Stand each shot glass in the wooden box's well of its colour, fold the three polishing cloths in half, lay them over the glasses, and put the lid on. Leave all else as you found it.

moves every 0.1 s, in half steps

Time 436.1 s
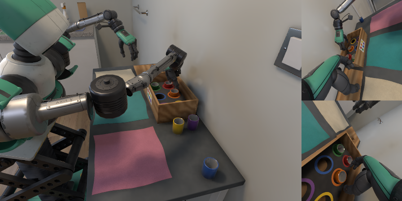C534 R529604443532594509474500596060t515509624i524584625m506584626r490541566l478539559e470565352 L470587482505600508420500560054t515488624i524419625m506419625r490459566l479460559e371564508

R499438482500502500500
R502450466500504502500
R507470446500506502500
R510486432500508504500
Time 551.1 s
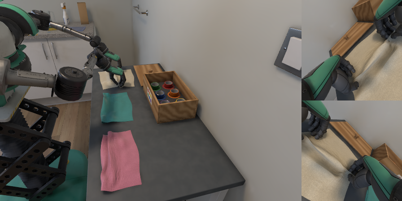C534 R451629483501600501591499542000t517543621i521559625m504558625r487556622l473557609e429576386 L441630528502600501400502497024t515482624i521441626m504446625r487446622l472441610e337552534

Rl500499500 Li500508499m500505500r500506499l500506500
Rr500499500 Li500505499m500505500r500505499l500506500
R500502500t501512495i499489496m500494498l500499500 Lt500495500i500504499m500501500l500506500
Rr500499500l500499500 Lt501485498i500509497m500502498
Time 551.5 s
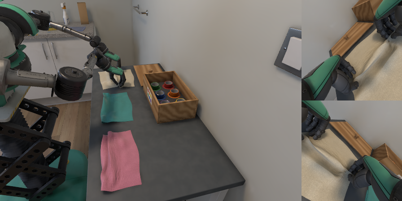C534 R451629483501600501591499542000t517543621i521559625m504558625r487555622l472557609e429576386 L441630528502600500400502497018t515482624i521445626m504451626r487452621l472448610e337552534

Rr500499500 Lt502477495i499513495m500504497
Rt501513495l500499500 L498502500t502475493i499515494m500506497
Lt502481495i499511496m500506498
Ri500488496 Lm501506498
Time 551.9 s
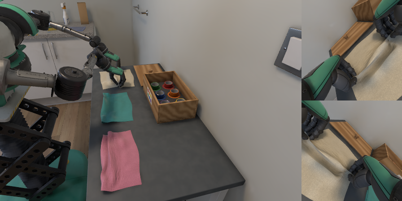C534 R451629483501600501591499542000t516544621i520559625m504558625r487554622l472555609e429576386 L440630528501600501400501497000t516468623i521454624m504454624r487453621l472451610e337552534

Rm501493498r500499500 Lt502482494i498511495
Lt502480494i498512495
R500500500l500499500 L502500500
R500496500m500493497r500499500 L502496500i495509496
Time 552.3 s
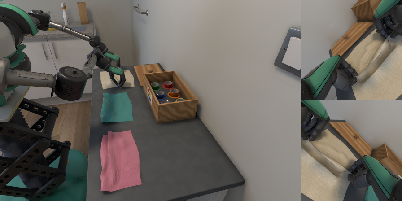C534 R451629483501600501591499542000t517543621i521559625m504557626r487553622l472555609e429576386 L440630528501600501400501497000t516467623i524455624m505455624r487453621l472451610e337552534

R500492500i499487496 L502490500t502480493
R500486500t501514494 L502484500t502480493
R500482500 L500480500i496511495
R500482500500500498500t501515494m500493497r500499500l500499500 L500478500500502498500
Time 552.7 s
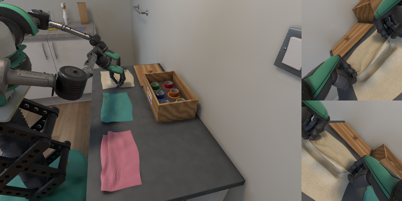C534 R451627483501600501591499542000t517543622i521559626m504557625r487553622l472554609e429575386 L441628528501600500400501497000t515467623i523454624m505455624r487453621l472451610e336551534

R500482500 L504480500
R502482500i499487495 L506480502i495509496
R506480500t501516494m501493497r500499500 L510476503500500498500
R510476501500500498500i500486495 L512472505
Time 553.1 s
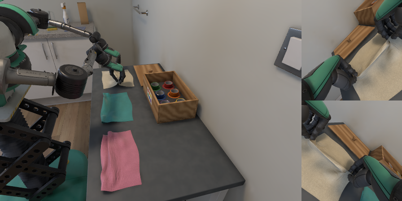C534 R452623483502600500591498542000t516543622i520559626m503556625r487552622l472553609e430574386 L442622528503600500400503498000t515466623i525456624m505455624r487453621l472451610e336550534

R514472503e510472503 L516468505500500498500
R516468503500500496500t501516493m501492497l500499500e514460503 L520466505
R518466503r500499499e512466501 L520464505500500496500
R518466503502500498500i498485494e508476500 L520464505
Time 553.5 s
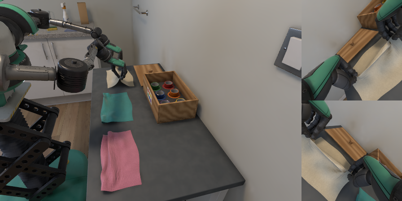C534 R455617484504600501591496542000t517543622i522559626m504556626r487551622l472553609e432568386 L446616529504600500400504498000t515466623i525456624m505455624r487453621l472451610e337550534

R518466503502502498500e504484500 L520462507502500496500
R518464501500500496500m500492496e504482502 L522462505
R516466503500500496500e506474502 L520466505500500498500
R518466503500500496500e508464502 L520464505500500496500
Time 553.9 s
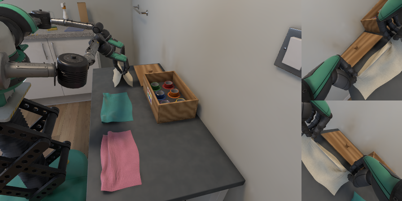C534 R459609484506600501591494542000t517543622i521560626m504556626r487550621l472552609e433563387 L450608530506600501400506498000t515466623i525456624m505455624r487453621l472451610e339551534

R516470503e506470502 L518468507
R514472501500500498500e504482500 L516470505
R510478501502500498500e502490500 L514474503500500498500
R508484500 L510480503
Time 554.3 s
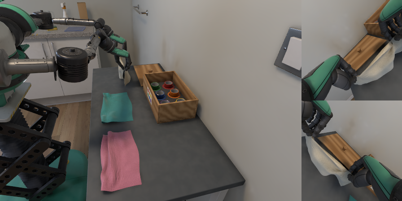C534 R462604485508600502591492542000t517543622i521560626m504556626r487550621l472552609e434559387 L454602531508600501400508498000t515466623i525456624m505455624r487453621l472451610e342552534

R506488500500500498500 L508486502502500498500
L504492502
R502496500
hold
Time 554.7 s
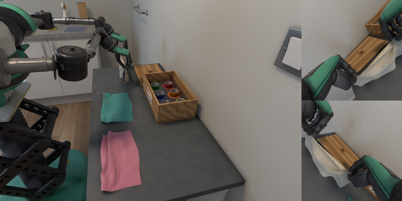C534 R463602485509600502590491542000t517543622i521560626m504556626r487550621l472552609e434558387 L455600532509600502400509498000t515466623i525456624m505455624r487453621l472451610e342552534

hold
hold
hold
hold
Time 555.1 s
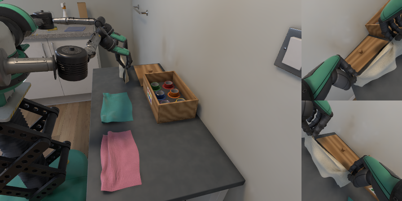C534 R463602485509600502590491542000t517543622i521560626m504556626r487550621l472552609e434558387 L455600532509600502400509498000t515466623i525456624m505455624r487453621l472451610e342552534

hold
hold
hold
hold
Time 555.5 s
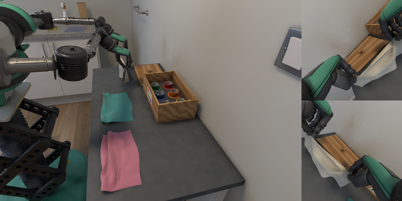C534 R463602485509600502590491542000t517543622i521560626m504556626r487550621l472552609e434558387 L455600532509600502400509498000t515466623i525456624m505455624r487453621l472451610e342552534

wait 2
R500496498 L500496498
R500492498 L500492498
R500486496 L500486496500500498500
R500480494500500498500 L500480496
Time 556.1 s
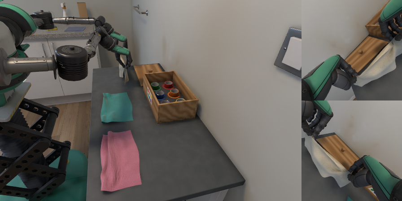C534 R463601485509600502590491542000t517543622i521560626m504556626r487550621l472552609e434557387 L455599531509600502400509498000t515466623i525456624m505455624r487453621l472451610e342552534

R500472492e508476492 L502472494500500498500
R502466492502500498500e511464491 L502466492500500498500
R505460490502500496500e509464488 L503460490500500498500
R503454488 L503454488500500496500
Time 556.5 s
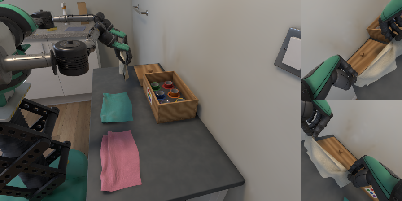C534 R463594483511599503590489542000t517543622i521560626m504556626r487550621l472552609e436551385 L456592530511599502401511497000t515466623i525456624m505455624r487453621l472451610e342551534

R503452484500500496500 L505452484502500496500
R505452478500500496500 L507452478502500496500
R511454473500500496500e511492477 L511454473500500496500
R516460467500500496500 L514458467500500496500
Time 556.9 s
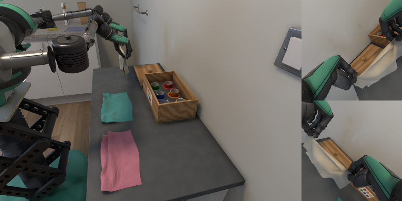C534 R465584479514599503590486542000t517543622i521560626m504556626r487550621l472552609e438548381 L457582526514599503401514497000t515466623i525456624m505455624r487453621l472451610e344551534

R516468461 L516466459500500496500
R518470455502500496500 L518472453500500496500
R521476449 L521476451502500496500
R523478447500500496500 L525478447502500496500
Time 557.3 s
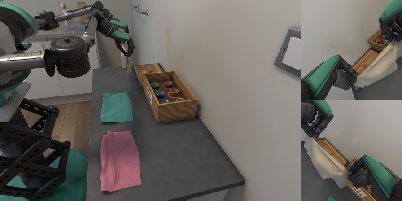C534 R469578470516599505590483541000t517543622i521560626m504556626r487550621l472552609e441547372 L461576516516599504401517497000t515466623i525456624m505455624r487453621l472451610e350553534

R525480447500500496500 L525480447500500496500
R525480447500500496500e509490448 L523482447500500496500
R523480447500500496500e507490448 L523480447
R523480447e505492448 L523478447500500496500
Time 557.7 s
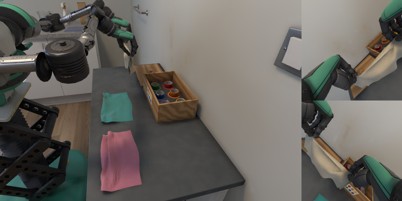C534 R474574459519598505589480541000t517543622i521560626m504556626r487550621l472552609e443545361 L466572505519598504402519497000t515466623i525456624m505455624r487453621l472451610e358556533

R523482447500500498500 L525480447500500496500
R523482447500500496500 L525480447502500496500
R525482447500500496500 L525482447502500496500
R529484449500502496500 L527484449500500494500e545500484
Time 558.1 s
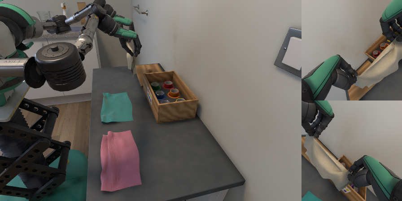C534 R479570448522597505588478541000t517543622i521560626m504556626r487550621l472552609e443545351 L472568494522598505402522498000t515466623i525456624m505455624r487453621l472451610e368558530

R532486454500500496500 L530486454500500494500
R534488456500500494500 L534488458502500494500
R538490458502500494500 L538490460502500494500
R542494460502500494500e494498464 L542494460500500494500
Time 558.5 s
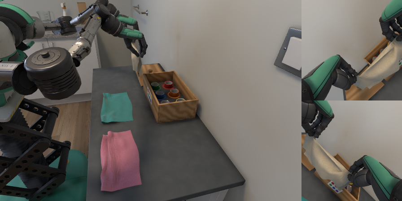C534 R487568439525597506588474541000t517543622i521560626m504556626r487550621l472552609e442546342 L479566485525597506403526498000t515466623i525456624m505455624r487453621l472451610e378558526

R546496462502500494500 L546496462500500494500
R548496466500500492500 L548498466502500492500
R550500467500500492500 L550498469502500492500
R550500467502500492500 L550500469502500492500
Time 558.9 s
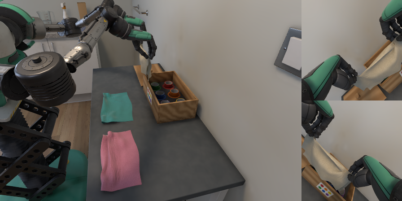C534 R497567431530595507586470541000t517544622i521560626m504556626r487550621l472552609e441546336 L489565478530595507405530498000t515466623i525456624m505455624r487453621l472451610e387559520

R550500467502502492500 L550500469502500492500
R550500467502502492500 L550498467500500492500
R550500469502500494500 L550498469500500492500
R552500469502500492500 L550500469502500492500
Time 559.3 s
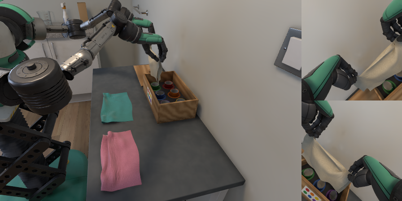C534 R508567425535593508585465540000t517544622i521560626m504556626r487550621l472552609e440548332 L500565471535594508406535498000t515466623i525456624m505455624r487453621l472451610e396560512

R552500471500500492500e497500488 L552502471502500492500
R551500475500500492500e498498492 L551502475502500492500e530494468
R553500481502500492500e500502498 L553502481502500492500e528492467
R553504485502500492500e502506506 L553502487502500492500e526494467
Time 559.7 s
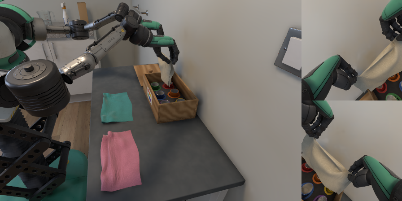C534 R519567419540591509583460539000t517544622i521560626m504556626r487550621l472552609e440548331 L512565465539592509408539499000t515466623i525456624m505455624r487453621l472451610e402559505

R551508491502500492500e503506512 L550506493500500492500
R548506497502500494500 L548508499500500492500
R540504500500500494500 L542506502502500494500
R534506500500500494500 L534506502502500494500
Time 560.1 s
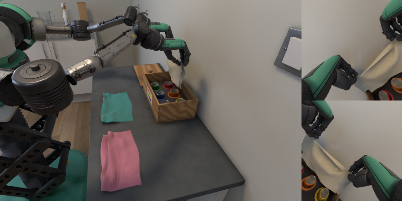C534 R529569418543590510581456539000t517544622i521560626m504556626r487550621l472552609e441549334 L522567464543590510410544499000t515466623i525456624m505455624r487453621l472451610e407558498

R528504499 L526504501
R522502501 L520504501500500496500
R514500501502500498500 L514500503
R508500500 L508500500
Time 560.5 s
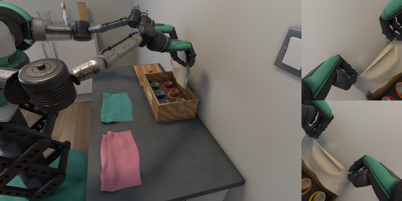C534 R534570419545589511580455539000t517544622i521560626m504556626r487550621l472552609e441550337 L527568465545588511411546499000t515466623i525456624m505455624r487453621l472451610e409558495

R502500498500500498500 L504498500
hold
hold
hold
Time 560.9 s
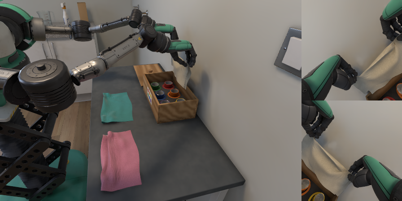C534 R535570418546588511580454539000t517544622i521560626m504556626r487550621l472552609e441550337 L528567465546588510411546499000t515466623i525456624m505455624r487453621l472451610e409557494

hold
hold
hold
hold
